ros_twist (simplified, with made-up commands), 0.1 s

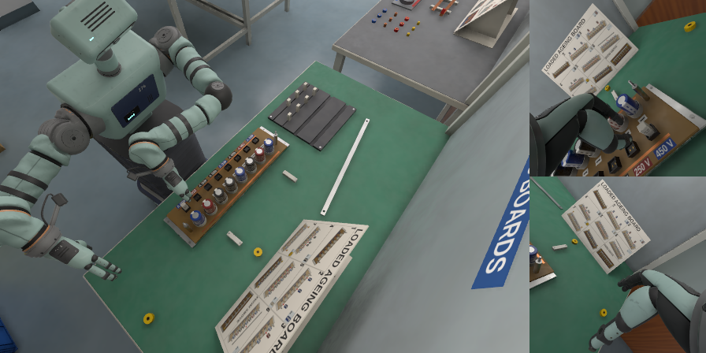R 500 -423 231, 0 0 -100, 100 0 0, 81, tips 13 -10 103, 18 89 104, 3 90 105. L 484 -173 94, 1 -1 -100, -100 9 -1, 11, tips 13 -23 104, 13 -54 105, 5 -38 54. Base. Camera 892 -281 832, -28 37 -89, 84 55 -3

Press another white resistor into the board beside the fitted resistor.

right_twist: {linear: {x: 0.001, y: 0.005, z: 0.001}, angular: {x: 0.00, y: 0.00, z: 0.00}}
right_gripper: {position: 0.081}
right_thumb: {thumb_x: 0.000, thumb_y: 0.000, thumb_z: 0.000}
right_index: {index_x: 0.000, index_y: 0.000, index_z: 0.000}
right_middle: {middle_x: 0.000, middle_y: 0.000, middle_z: 0.000}
left_twist: {linear: {x: 0.057, y: 0.282, z: 0.047}, angular: {x: 0.00, y: 0.00, z: 0.00}}
left_gripper: {position: 0.015}
left_thumb: {thumb_x: 0.000, thumb_y: 0.000, thumb_z: 0.000}
left_index: {index_x: 0.000, index_y: 0.000, index_z: 0.000}
left_middle: {middle_x: 0.000, middle_y: 0.008, middle_z: 0.029}
cmd_vel: {linear: {x: 0.000, y: 0.000}, angular: {z: 0.00}}
